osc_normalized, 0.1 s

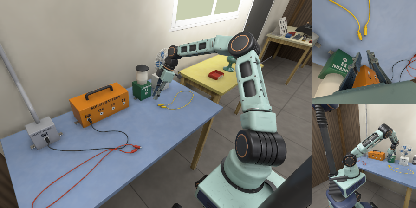R 629 -87 90, 14 32 -94, -92 40 -1, 23. Base. Camera -9 479 680, 59 -53 -61, -64 -77 6

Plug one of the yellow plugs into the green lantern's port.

[-0.003, -0.019, -0.043, -0.003, 0.001, 0.008, 0.67, 0.000, 0.000, 0.000]
